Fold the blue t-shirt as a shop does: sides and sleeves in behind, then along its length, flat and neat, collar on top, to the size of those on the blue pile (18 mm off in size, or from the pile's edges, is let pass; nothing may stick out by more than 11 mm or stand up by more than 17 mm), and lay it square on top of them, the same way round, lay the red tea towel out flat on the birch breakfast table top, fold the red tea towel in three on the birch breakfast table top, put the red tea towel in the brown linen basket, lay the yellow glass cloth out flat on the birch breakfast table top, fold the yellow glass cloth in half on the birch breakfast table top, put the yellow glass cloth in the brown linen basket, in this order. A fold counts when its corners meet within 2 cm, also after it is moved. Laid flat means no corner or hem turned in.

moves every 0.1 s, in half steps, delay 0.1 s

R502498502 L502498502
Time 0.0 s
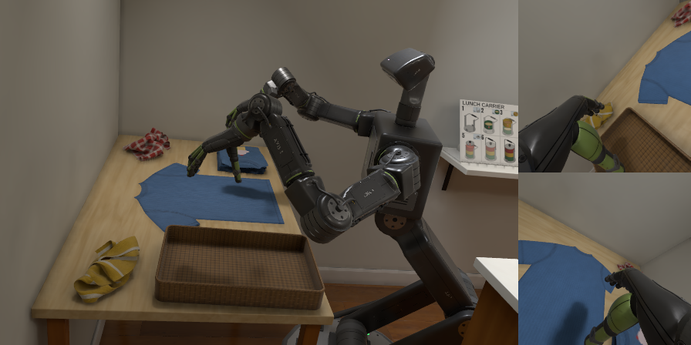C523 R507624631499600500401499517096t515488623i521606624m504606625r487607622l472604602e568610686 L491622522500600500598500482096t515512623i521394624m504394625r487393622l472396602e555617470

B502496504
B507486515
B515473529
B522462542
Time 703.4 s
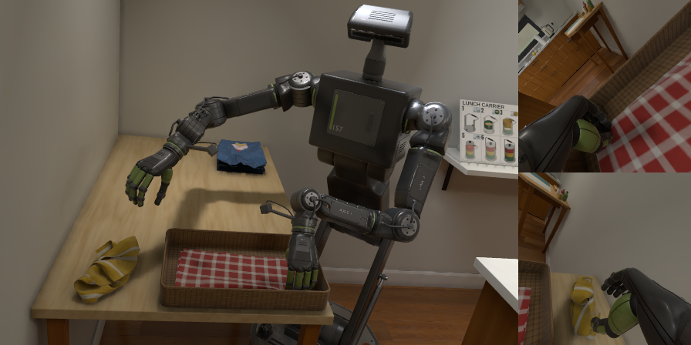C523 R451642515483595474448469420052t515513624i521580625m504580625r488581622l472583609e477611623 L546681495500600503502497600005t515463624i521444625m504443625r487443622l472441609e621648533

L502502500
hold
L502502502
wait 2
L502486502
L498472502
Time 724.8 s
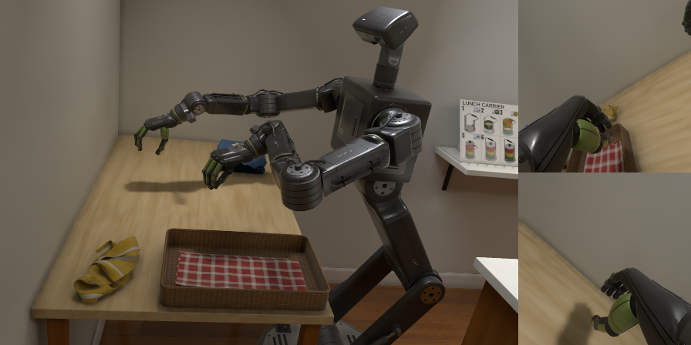C523 R427647620477597494406476474046t515517625i521577625m504578626r488578622l473580609e526609671 L488639547471595491591530528005t515463624i521444625m504444625r487443622l472441609e541606483

L501498496t500501500i500499500m500498500r500499500l500499500
L493498481500504502500t500513500i500487500m500488500r500489500l500487500
L485498464500506502500t500520500i500480500m500483500r501483500l500481500
L475500441499510504500i500481500
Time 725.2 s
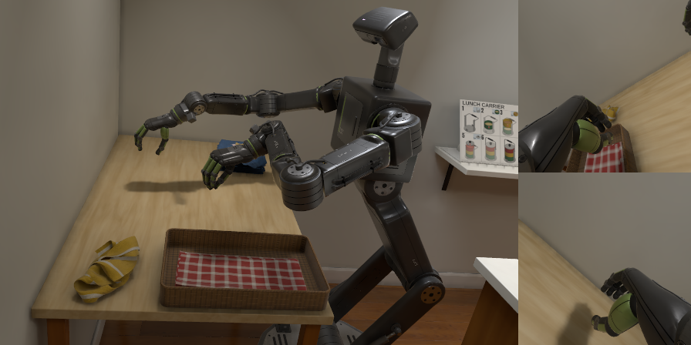C523 R427647620477597494406476474046t515517625i521577625m504578626r488578622l473580609e526609671 L488639545471595491591531527010t515465625i521441625m504441625r487441622l472439610e542606481

L467502426499514504500i500489500m500488501r500490500l501490499
L462502419499514506500r500494500e553478436
L460504421499514506500m500496500
L458506423499516506500l500499500
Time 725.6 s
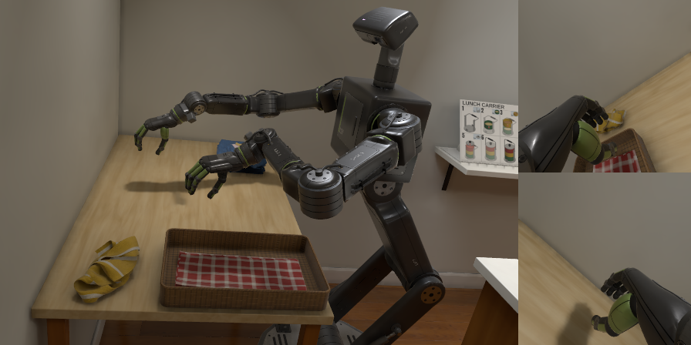C523 R427647620477597494406476474046t515517625i521577625m504578626r488578622l473580609e526609671 L480640531467594493592534519045t515483624i521423625m504424626r488424622l473421609e551602469

L459508425501518506500
L459508425501516506500
L457510426501516506500
L455510428501518506500e526488482
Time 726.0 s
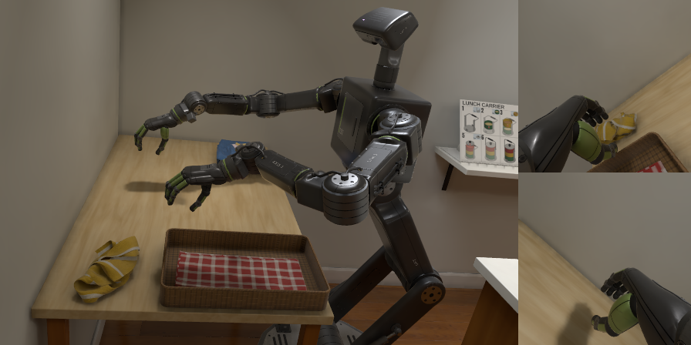C523 R427647620477597494406476474046t515517625i521577625m504578626r488578622l473580609e526609671 L472642517463593496593537509046t515483624i521423625m504423625r488423622l473420609e562600459

L453512428501518508500e516486487
L451514430501518508500
L454522432501518506500
L452526436501518508500
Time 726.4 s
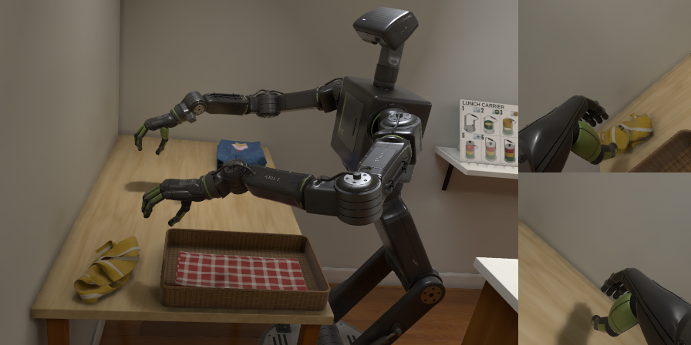C523 R427647620477597494406476474046t515517625i521577625m504578626r488578622l473580609e526609671 L460645500459591502591541496046t515483624i521423625m504423625r488423622l473420609e566597456

L453532440501518508500
L456544448501518506500
L459548455501518506500
L470552472499514506500
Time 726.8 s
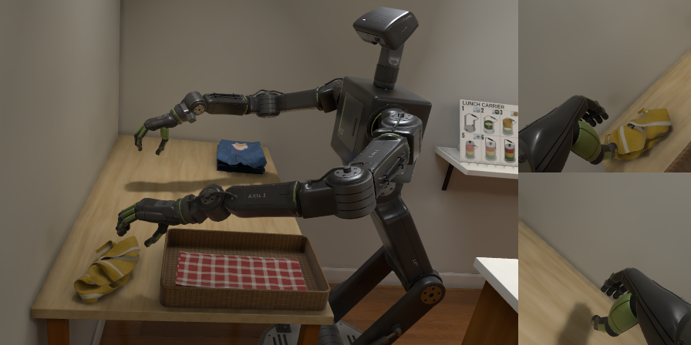C523 R427647620477597494406476474046t515517625i521577625m504578626r488578622l473580609e526609671 L449653487456589509588545484046t515483624i521423625m504423625r488422622l473420609e561595459

L482550486499508504500
L496548499500504500500
L502530500
L504514499
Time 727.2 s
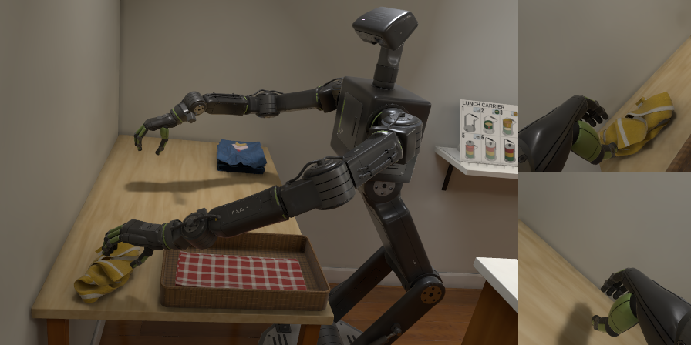C523 R427647620477597494406476474046t515517625i521577625m504578626r488578622l473580609e526609671 L444664483455588512585547478046t515483624i521423625m504423625r488422622l473420609e552596466

hold
hold
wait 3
L503498504
L501496506
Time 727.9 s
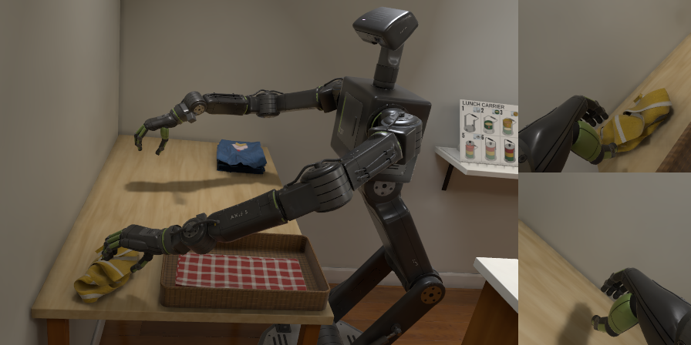C523 R427647620477597494406476474046t515517625i521577625m504578626r488578622l473580609e526609671 L444667483455588512585547477046t515483624i521423625m504423625r488422622l473420609e552598467

hold
hold
hold
L499504504500502502500
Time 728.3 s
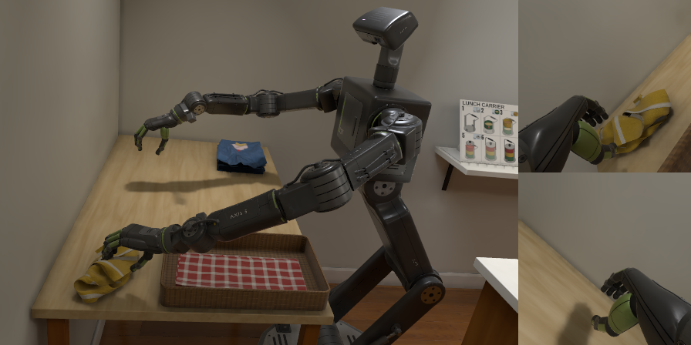C523 R427647620477597494406476474046t515517625i521577625m504578626r488578622l473580609e526609671 L444667483455588512585547477046t515483624i521423625m504423625r488422622l473420609e552598467

L495512507501504506500
L493522509501506508500
L493530509503504506500
L493530509503502504500
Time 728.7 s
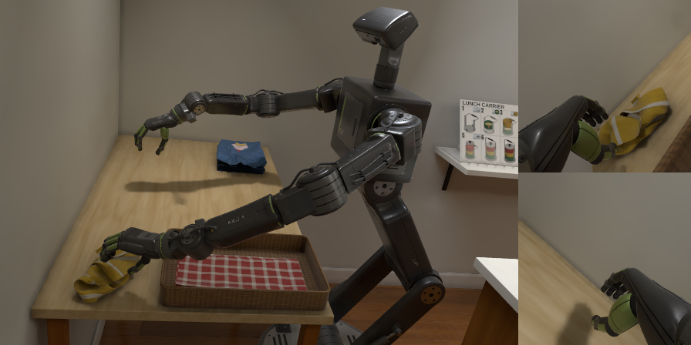C523 R427647620477597494406476474046t515517625i521577625m504578626r488578622l473580609e526609671 L442669484452587514583550475046t515483624i521423625m504423625r488422622l473420609e550601469

L495526507
L498518502
L502512500
L504504501
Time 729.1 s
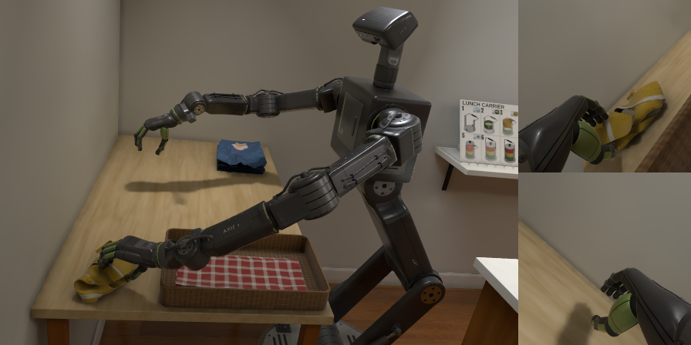C523 R427647620477597494406476474046t515517625i521577625m504578626r488578622l473580609e526609671 L441676485451586516582551475046t515483624i521423625m504423625r488422622l473420609e547607474

hold
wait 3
L502494500t500512500i500488500m500488500r500488500l500489500
L500492502500500502500t500514500i500487500m500487500r500486500l500488499
L500488502501500504500
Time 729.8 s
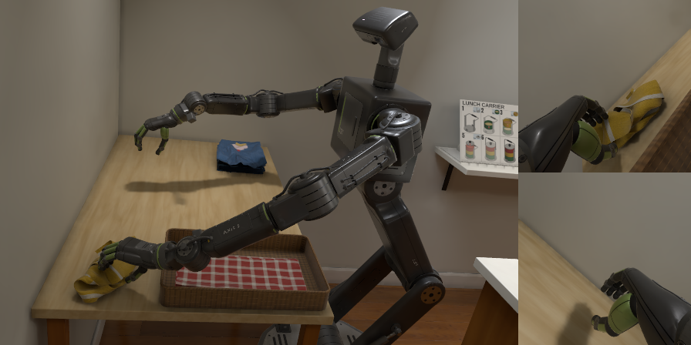C523 R427647620477597494406476474046t515517625i521577625m504578626r488578622l473580609e526609671 L441676485451586516582551475046t515484624i521423625m504422625r488422622l473420609e547607475

L500488502501500504500l500497499
L500488502501500504500
L499492504501500504500i500499500m500499500
L499496504501500504500
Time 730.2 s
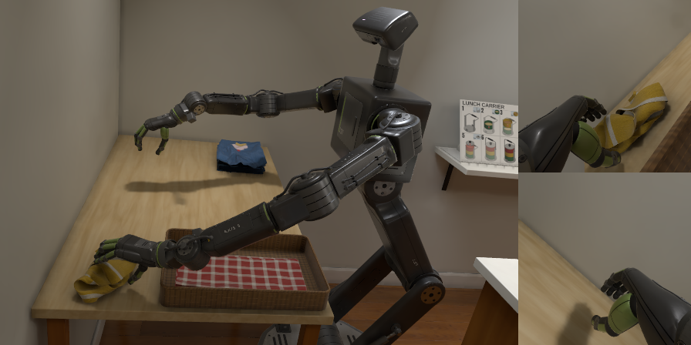C523 R427647620477597494406476474046t515517625i521577625m504578626r488578622l473580609e526609671 L440674486449584516581554475073t515497624i521410625m504410625r488409622l473409609e548607474

L497498505501500504500
L496498503501500504500
L498500502501500504500
L499500504
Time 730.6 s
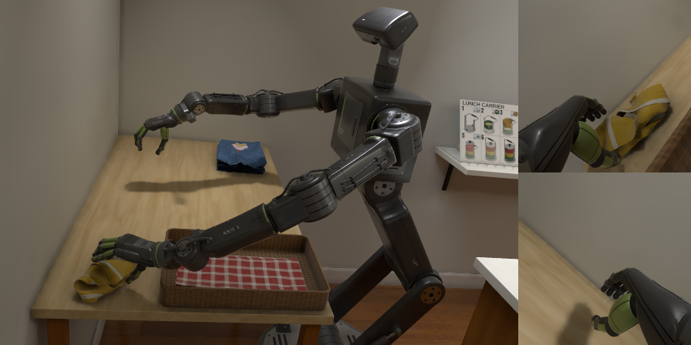C523 R427647620477597494406476474046t515517625i521577625m504578626r488578622l473580609e526609671 L439674486447583516579556476073t515497624i521409625m504409625r488409622l472408608e547609476

L501500504500500502500
hold
hold
hold
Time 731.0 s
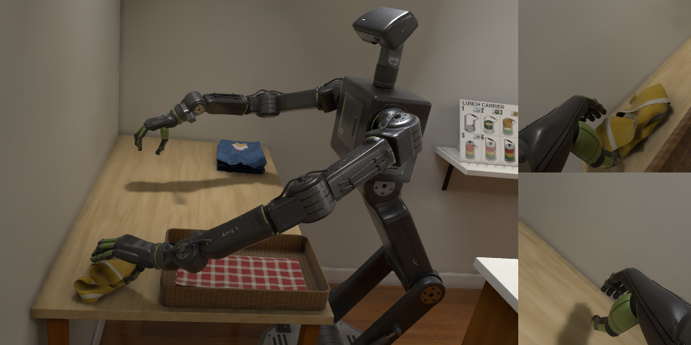C523 R427647620477597494406476474046t515517625i521577625m504578626r488578622l473580609e526609671 L438675486445582517578557476073t515497624i521409625m504409625r488409622l472408608e547610477

hold
hold
L504496499
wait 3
L503498504
L503502506
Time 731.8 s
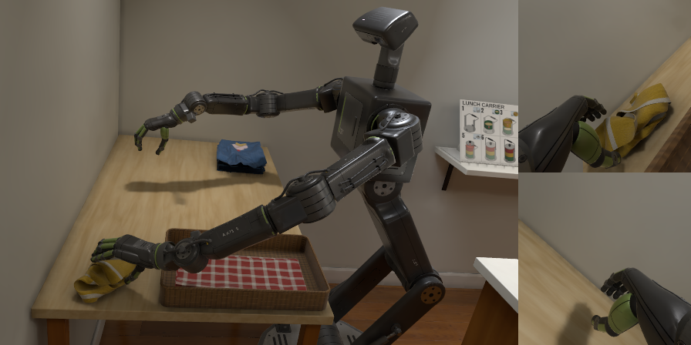C523 R427647620477597494406476474046t515517625i521577625m504578626r488578622l473580609e526609671 L438675486445582517578557476073t515497624i521409625m504409625r488409622l472408608e547610477

L501504508
L497502508
L493500507
L491498507
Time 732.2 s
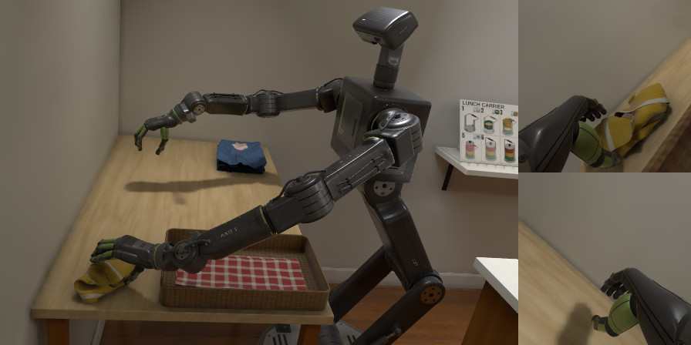C523 R427647620477597494406476474046t515517625i521577625m504578626r488578622l473580609e526609671 L437676487445582517578557476073t515497624i521409625m504409625r488409622l472408608e546611479

L491496505
L491494507
L495494505
L495494505
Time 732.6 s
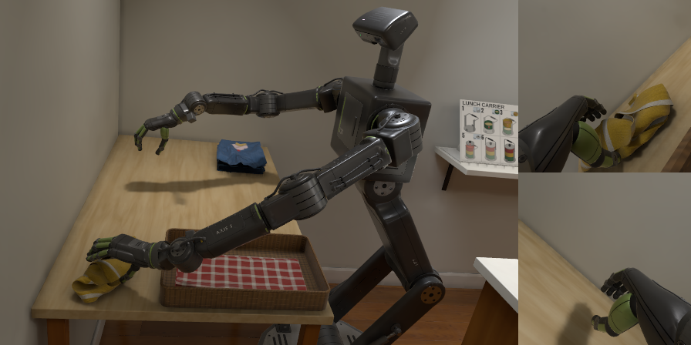C523 R427647620477597494406476474046t515517625i521577625m504578626r488578622l473580609e526609671 L435676489445582517578557476074t515498624i521409625m504409625r488409622l472408608e543612483

L498494502
L501496504
L502496502
hold
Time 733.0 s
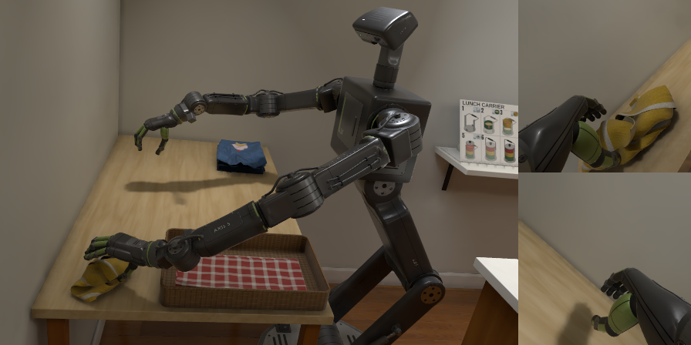C523 R427647620477597494406476474046t515517625i521577625m504578626r488578622l473580609e526609671 L433676489445582517578557476074t515498624i521409625m504409625r488409622l472408608e542613486

hold
L504494501
L502490502
L500486502
L500486502
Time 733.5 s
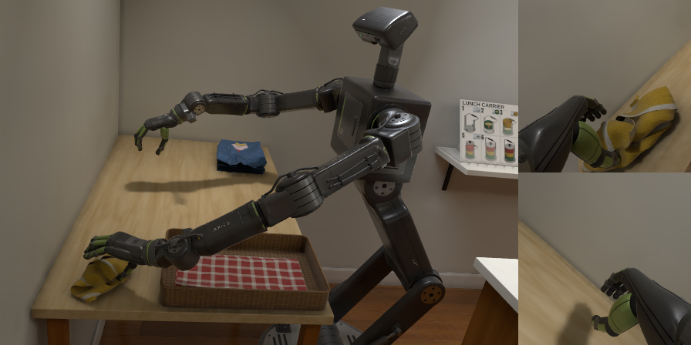C523 R427647620477597494406476474046t515517625i521577625m504578626r488578622l473580609e526609671 L433675489445582517578557476074t515498624i521409625m504409625r488409622l472408608e542612486

L500486502
L500486502
L502488502
hold
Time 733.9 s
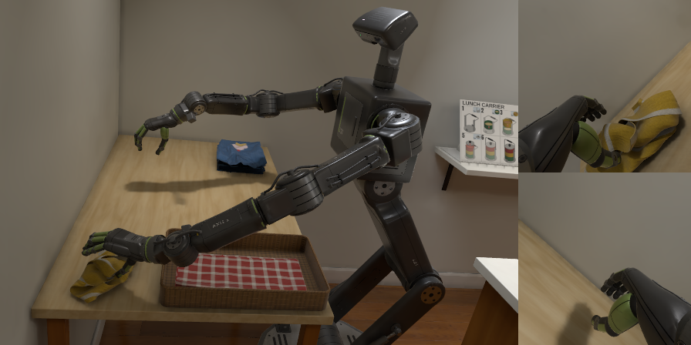C523 R427647620477597494406476474046t515517625i521577625m504578626r488578622l473580609e526609671 L432673489445582517578557476074t515498624i521409625m504409625r488409622l472408608e541611485

L504494501
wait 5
L505496503
hold
hold
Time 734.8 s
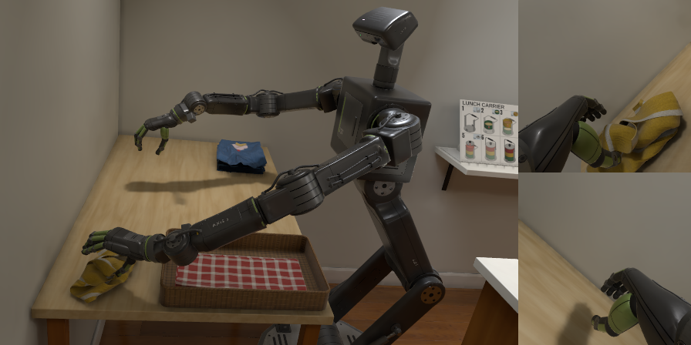C523 R427647620477597494406476474046t515517625i521577625m504578626r488578622l473580609e526609671 L432672489445582517578557476074t515498624i521409625m504409625r488409622l472408608e541610484

L506496501
hold
Lt500495500i500505500m500505500r500504500l500505501
hold
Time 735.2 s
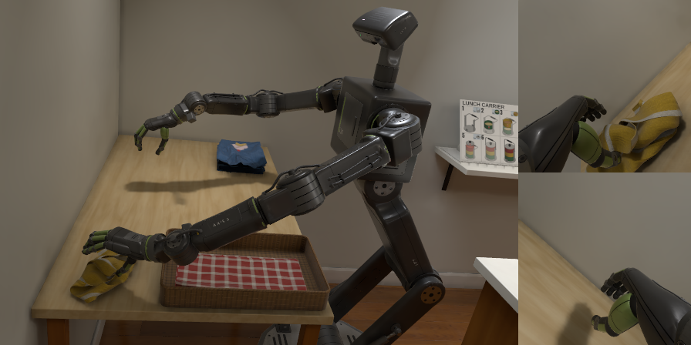C523 R427647620477597494406476474046t515517625i521577625m504578626r488578622l473580609e526609671 L432672489445582517578557476074t515498624i521409625m504409625r488409622l472408608e542610484

L506498501m500505500r500504500l500506501
L508498501t500496500i500505500m500505500r500504500l500505500
L510498501500500498500t500496500i500505500m500505500r500505500l500505500
L510498499t500496500i500505500m500505500l500504500
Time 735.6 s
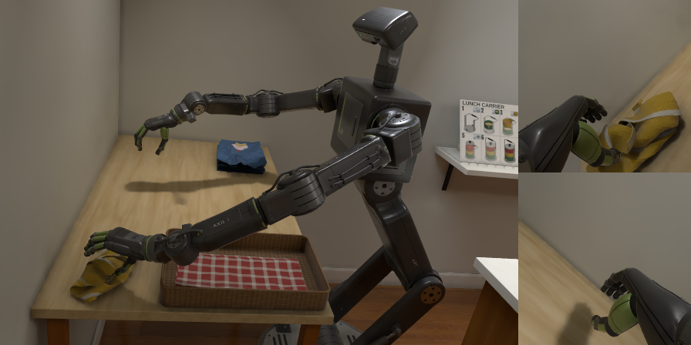C523 R427647620477597494406476474046t515517625i521577625m504578626r488578622l473580609e526609671 L432672489445582516578557476063t515493624i521415625m504415625r488413622l472415609e542610483

L510498499t500496500i500505500m500505500r500505500l500505500
L510500501500500498500t500496500i500505500m500505500r500505500l500505500
L510500501t500496500i500505500m500505500r500505500
L510498499t500496500i500505500m500505500r500505500l500505500
